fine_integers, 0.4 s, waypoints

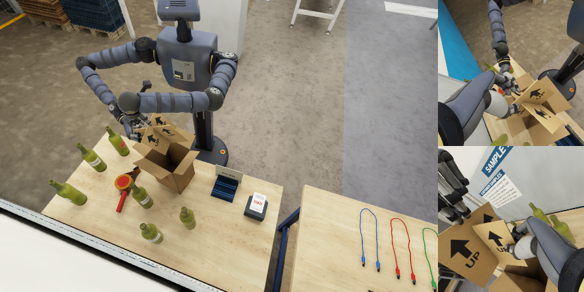R 486 -68 485, -11 97 -22, 98 8 -16, 0, tips 14 40 124, 23 53 125, 5 52 125, -11 43 56, -22 42 51. L 500 -31 612, -17 28 -95, 29 93 22, 26, tips 15 -26 125, 23 -67 126, 6 -67 125, -10 -40 66, -21 -39 60. Base. Camera 983 424 1320, -53 -13 -84, -26 96 1
48629,-6795,48536,-13686,-13086,-9101,0,1446,4011,12364,2254,5254,12548,474,5226,12499,-1057,4337,5553,-2223,4217,5113,49962,-3080,61237,-3899,-28779,-3742,2576,1488,-2641,12459,2334,-6688,12565,621,-6746,12537,-955,-4045,6601,-2122,-3944,5989,0,0,0

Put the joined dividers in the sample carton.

48625,-6807,48542,-13680,-13080,-9103,0,1646,6210,11364,2000,3858,11931,538,4239,11989,-1079,4372,5518,-2181,4216,5130,49959,-2712,59570,-1362,-28198,-3683,2585,1503,-2631,12478,2333,-6704,12569,617,-6772,12569,-955,-4044,6607,-2104,-3946,6000,-12,0,6
